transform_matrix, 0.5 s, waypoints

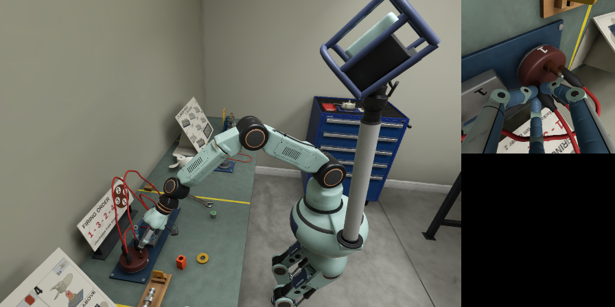R 688 271 75, 51 44 -74, 54 51 67, 9, tips 0 -9 144, 13 4 145, -14 4 145. Base. Camera 310 907 857, 6 -86 -50, -100 -8 2
matrix: -0.671 0.538 0.510 0.688 0.741 0.508 0.438 0.271 -0.023 0.672 -0.740 0.075; gripper: 0.009; thumb: 0.000 -0.009 0.144; index: 0.013 0.004 0.145; middle: -0.014 0.004 0.145
base: 0.000 0.000 0.000

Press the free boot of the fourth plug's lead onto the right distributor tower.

matrix: -0.672 0.540 0.508 0.686 0.741 0.509 0.438 0.270 -0.022 0.670 -0.742 0.086; gripper: 0.039; thumb: 0.000 -0.026 0.146; index: 0.023 0.013 0.146; middle: -0.026 0.017 0.147
